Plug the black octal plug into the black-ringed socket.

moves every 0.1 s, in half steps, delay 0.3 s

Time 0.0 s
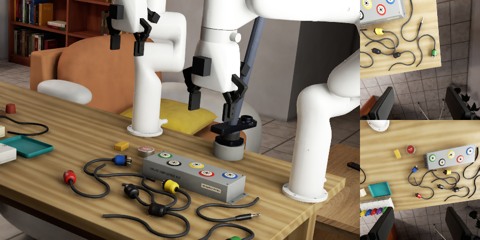C516 R470574657500600500572500431089e481520763 L524587563500600500572500431089e624538598

hold
L494506506501496499500
L487514516504490496493
L473530536510478493500
L459546555514464489490
L447562571520452486500
L437570581524448487491
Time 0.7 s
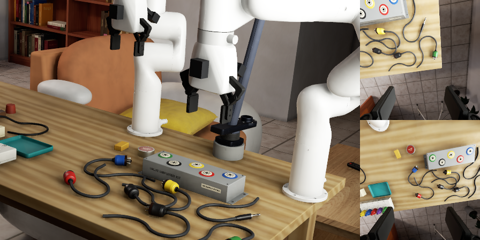C516 R470574657500600500572500431089e481520763 L523588565502600502575500434083e622537598

L434574584528444489500
L434576587530442493491
L431574590530442496500
L431576587530442498491
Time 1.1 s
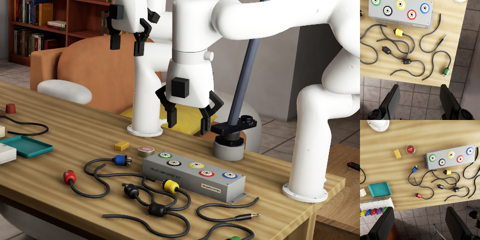C516 R470574657500600500572500431089e481520763 L512601578508598517592500461070e611535597

L428574587531442503500
L430576588533440504493
L431576584530444507500
L434574581526452508500
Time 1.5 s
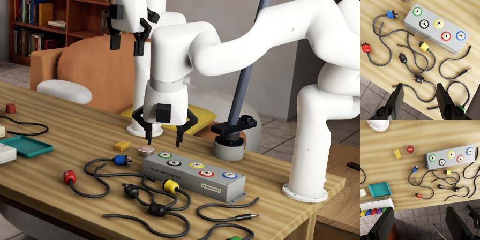C516 R470574657500600500572500431089e481520763 L499615595501593538600499499058e602537593

L442572570518462510500
L452568560511474508500
L465554544506486506500
L478538528
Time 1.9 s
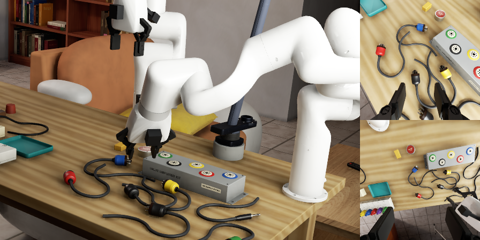C516 R470574657500600500572500431089e481520763 L486629611483584552594498533053e597543588

L487520513
hold
L499502501
hold
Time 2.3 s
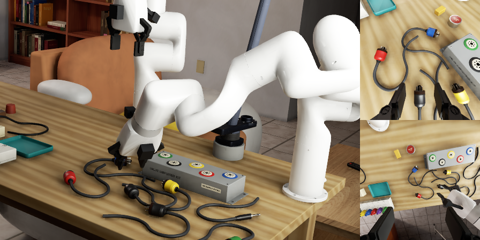C516 R470574657500600500572500431089e481520763 L480639619477581553591499541053e591548585

hold
L504510493506500503500
L508520483513500507500
L517540469521498510500
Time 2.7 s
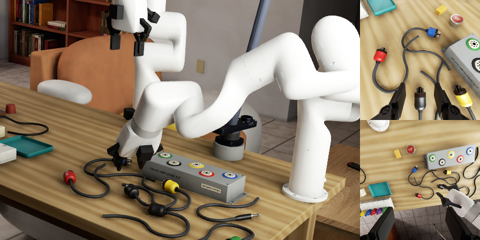C516 R470574657500600500572500431089e481520763 L479640620476581553591499541053e590548584

L517550466526500514500
L517558469526500511500
L510554479520500508500
L503540491511500506500
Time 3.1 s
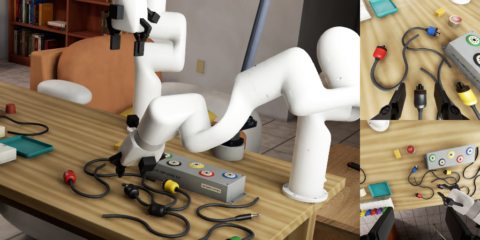C516 R470574657500600500572500431089e481520763 L481645616472575561591500541053e593554580

L503528497506500503500
L500514497
hold
hold
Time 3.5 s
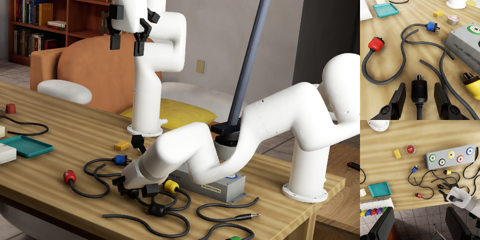C516 R470574657500600500572500431089e481520763 L483654612469565569591500541053e597567572

L500500500500500500460
L501500501500500500460
L500500500500500500460
L500500500500500500460
L500498500500500500460
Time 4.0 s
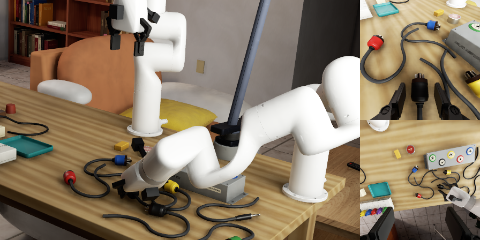C516 R470574657500600500572500431089e481520763 L483655612469565569591500541053e597569572

L501500501500500500464
hold
hold
hold
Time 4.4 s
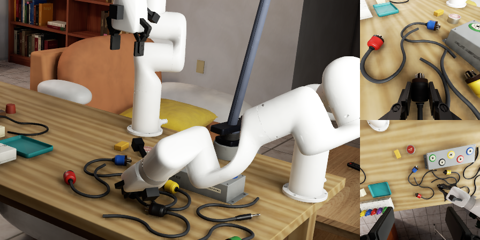C516 R470574657500600500572500431089e481520763 L483655612469565569591500541031e597569572

hold
L500488500e500486506
L500474500496500499500
L503444503489500494500
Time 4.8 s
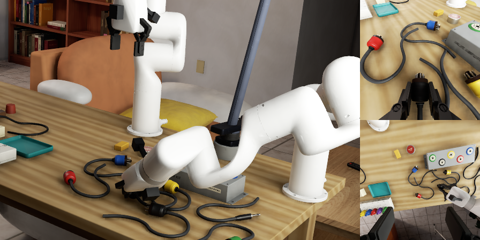C516 R470574657500600500572500431089e481520763 L483655612469565569591500541031e597569572

L506418506479498490500
L510386507467498485500
L516370513457500480500
L523364520453498476500
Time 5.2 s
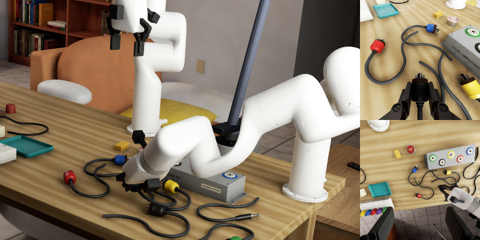C516 R470574657500600500572500431089e481520763 L484649612470569566591500542031e597564574

L533374529450496473500
L548402548447490471500
L565432565447486468500
L584474583449480466500e527458595
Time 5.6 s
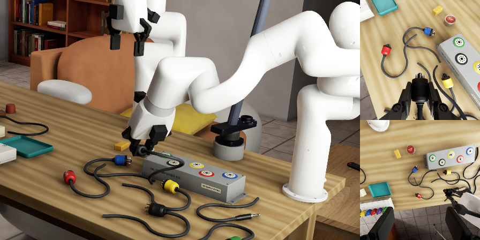C516 R470574657500600500572500431089e481520763 L487624615478587543590501544031e600539591

L590500586452476466500e520478562
L584532580457476469500e497484548
L570554569464480473500
L550580549473486479500
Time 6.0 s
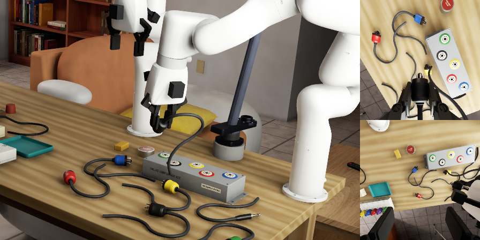C516 R470574657500600500572500431089e481520763 L500612628494599509584501553031e606524615

L530588538480490483500
L511578528477494480500
L497558525473496476500
L483532526464498471500
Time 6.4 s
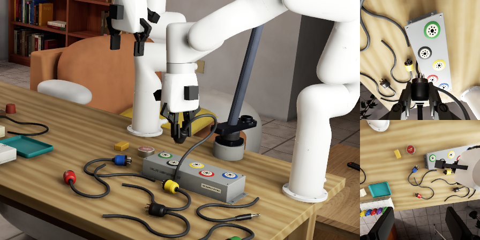C516 R470574657500600500572500431089e481520763 L512624640511598486577501563031e603521625

L479514524460498466500
L478506528462502468500
L483506523469502472500e436554605
L487506516480500483500
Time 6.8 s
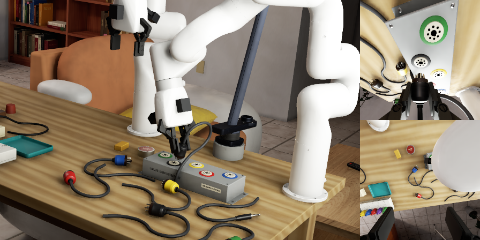C516 R470574657500600500572500431089e481520763 L512635645528590468575500566030e586521648

L492504511490500490500
hold
hold
hold
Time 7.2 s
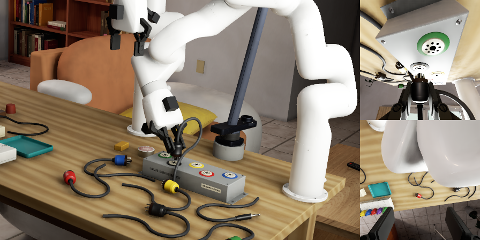C516 R470574657500600500572500431089e481520763 L509636649541577451576501565030e574531669

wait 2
L499504501499500499500
L499508501
L499510501497500500500
L497508500
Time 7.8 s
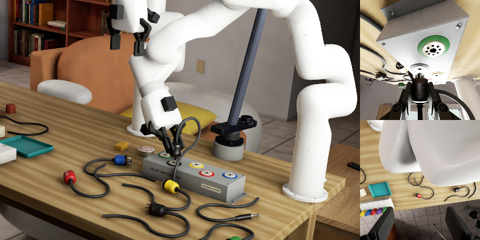C516 R470574657500600500572500431089e481520763 L508636650542576451576500565030e572532670

L499508499
L500510500
L501512499
L503516500
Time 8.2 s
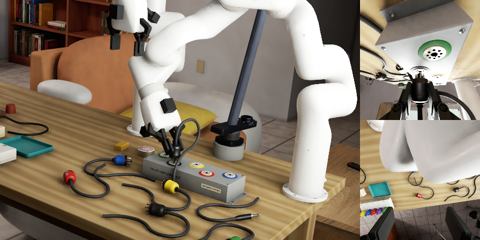C516 R470574657500600500572500431089e481520763 L508637650542576450576501565030e571533672

L504520501
L506524500
L506516500
hold
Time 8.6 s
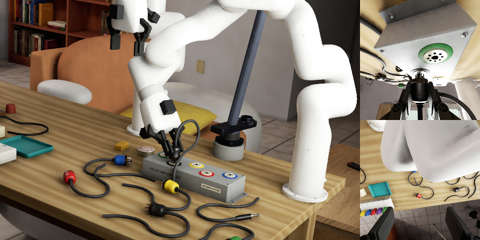C516 R470574657500600500572500431089e481520763 L508639650542575450576501565030e571534672

hold
L501506499501500499512
L500500500
L499498499
L499494499
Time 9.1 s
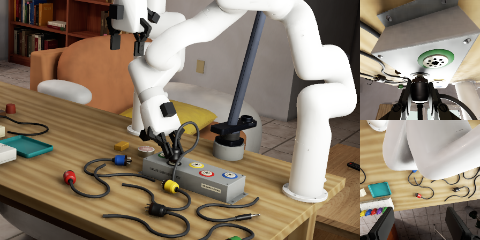C516 R470574657500600500572500431089e481520763 L508640650542575450576502565030e570534673

L501478496
L506460494
L507452493
L506456494501500499500
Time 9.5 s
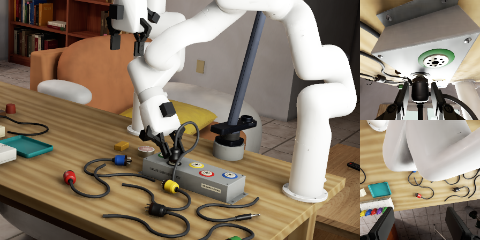C516 R470574657500600500572500431089e481520763 L508640650543575450576501565042e570534673

L504472496
hold
hold
L500500500500500500473
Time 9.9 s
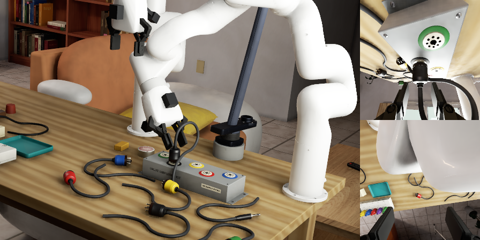C516 R470574657500600500572500431089e481520763 L509632649542576450576500565042e574530668

hold
L500500500
hold
hold
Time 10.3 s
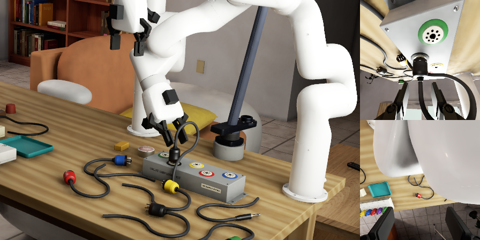C516 R470574657500600500572500431089e481520763 L509630648543576451576500565042e574530668

hold
hold
L500504500
L500506500
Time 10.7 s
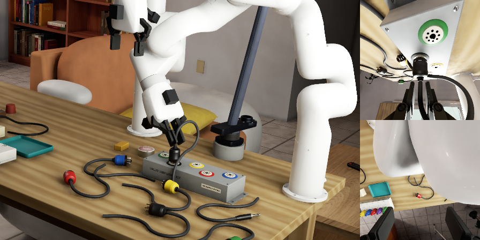C516 R470574657500600500572500431089e481520763 L509630648543576451576500565016e574530667

L500508500
L500510500
L503512500e499506510
L504512501
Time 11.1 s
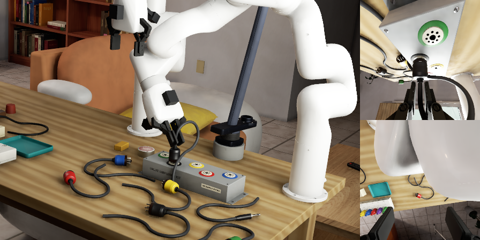C516 R470574657500600500572500431089e481520763 L509631648543576451576500565016e574530668

L509516503
L510518504
L508520500
L504520496
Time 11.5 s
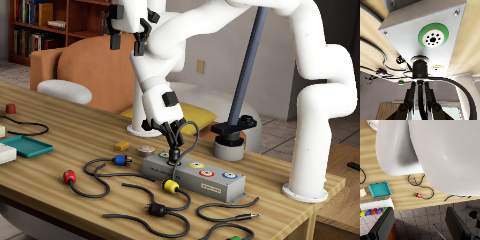C516 R470574657500600500572500431089e481520763 L509632649543576451576500565016e574531669

L503522500
L504524504
L510526501
L513528496
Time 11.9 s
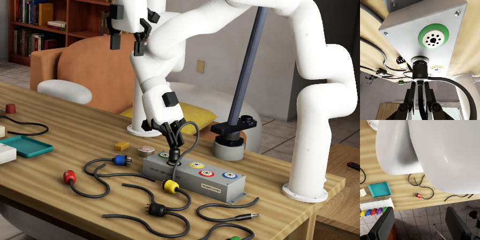C516 R470574657500600500572500431089e481520763 L509632649543576451576500565016e574531669

L511528497
L508526500500500500527
L503512500
L500500500
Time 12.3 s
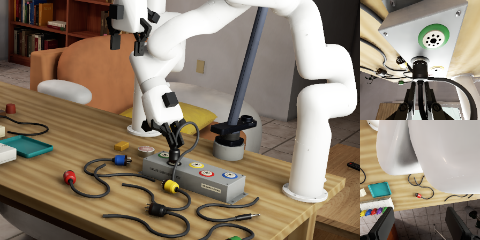C516 R470574657500600500572500431089e481520763 L509633649542576451576500565016e574531669

L499496499
L499496499
hold
L499504501
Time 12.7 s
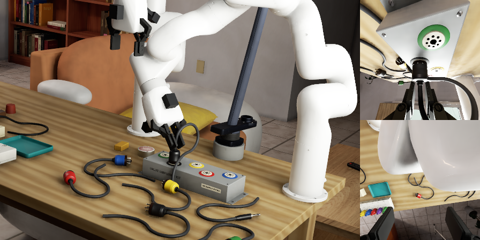C516 R470574657500600500572500431089e481520763 L509633649543576450576500565024e573531669

L499520504
L496536507
L496544507
L494538506
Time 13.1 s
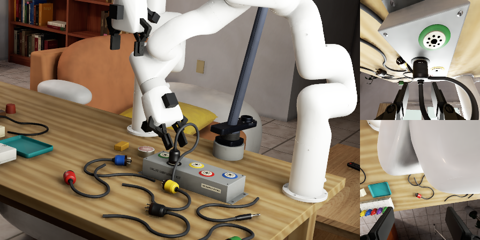C516 R470574657500600500572500431089e481520763 L509633648543576451576500565043e573531669

L494522503
L497510503
hold
L501500499500500500460
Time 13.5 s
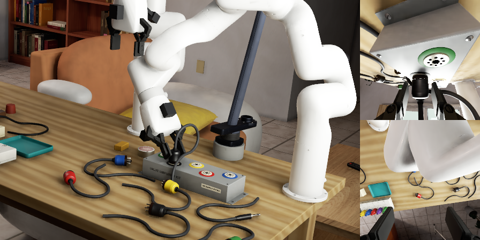C516 R470574657500600500572500431089e481520763 L508641650543576450576500566043e570534672

L500500500500500500460
L500500500500500500460
L500500500500500500462
hold
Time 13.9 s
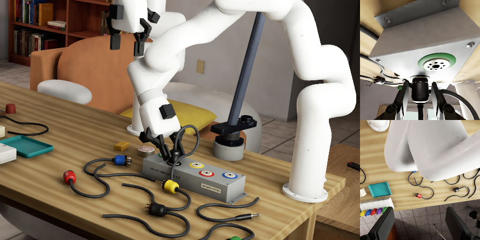C516 R470574657500600500572500431089e481520763 L508641650543576450576500565041e569535673

hold
hold
L499498499
L499496499
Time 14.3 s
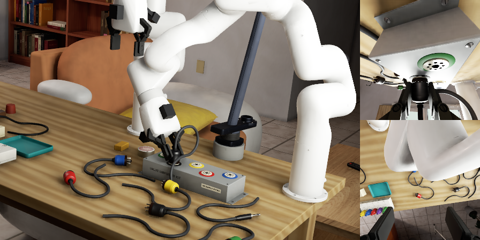C516 R470574657500600500572500431089e481520763 L508641650543576450576500565031e569535673

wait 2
L499496499500500500529
L499498501
hold
L499498501500500500529
L496490507
L490482513e504504510
